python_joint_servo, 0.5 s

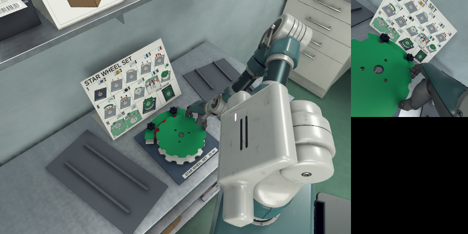R joints 25 106 -91 120 -16 -34 131, 254 -485 862, 0 -1 -100, 86 -51 0, 75, tips 15 1 125, 23 95 125, 6 87 125, -10 42 60, -22 40 54. Torso joints 781. Base. Camera 140 189 1812, 18 -57 -80, -95 -31 1
arm.servo_j([0.433, 1.844, -1.590, 2.090, -0.279, -0.588, 2.287])
arm.gripper.move(0.075)
arm.move_thumb(0.015, 0.001, 0.125)
arm.move_index(0.023, 0.095, 0.125)
arm.move_middle(0.006, 0.087, 0.125)
arm.move_ring(-0.010, 0.042, 0.060)
arm.move_little(-0.022, 0.040, 0.054)
torso.move(0.781)
base.move(0.000, 0.000, 0.000)

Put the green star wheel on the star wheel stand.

arm.servo_j([0.430, 1.842, -1.599, 2.135, -0.215, -0.680, 2.312])
arm.gripper.move(0.055)
arm.move_thumb(0.017, 0.016, 0.125)
arm.move_index(0.023, 0.085, 0.126)
arm.move_middle(0.006, 0.082, 0.124)
arm.move_ring(-0.011, 0.042, 0.056)
arm.move_little(-0.022, 0.042, 0.051)
